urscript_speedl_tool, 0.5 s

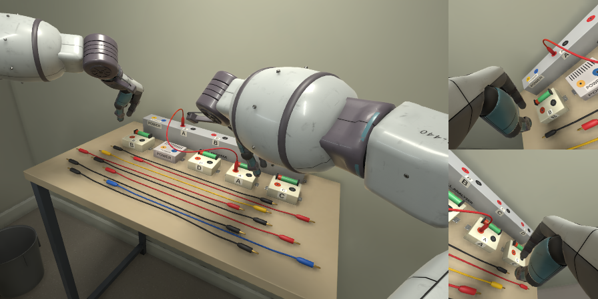R 135 352 576, 34 94 -8, 54 -13 83, 10, tips 21 37 153, 23 79 155, 9 54 93. L -301 340 810, -28 94 18, -32 8 -94, 9, tips 21 -37 153, 23 -79 155, 9 -54 93. Base. Camera 483, 5 48 88, 99 -11 0

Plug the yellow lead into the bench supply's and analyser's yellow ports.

speedl(in_tool([0.012, -0.055, 0.142, -0.10, -0.67, -0.16]), a=5) # right
rq_move(235) # right
set_thumb([0.000, 0.000, 0.000]) # right
set_index([0.000, 0.000, 0.000]) # right
set_middle([0.000, 0.000, 0.000]) # right
speedl(in_tool([-0.004, 0.112, 0.169, 0.11, -0.69, -0.04]), a=5) # left
rq_move(236) # left
set_thumb([0.000, 0.000, 0.000]) # left
set_index([0.000, 0.000, 0.000]) # left
set_middle([0.000, 0.000, 0.000]) # left
set_base([0.000, 0.000, 0.000])
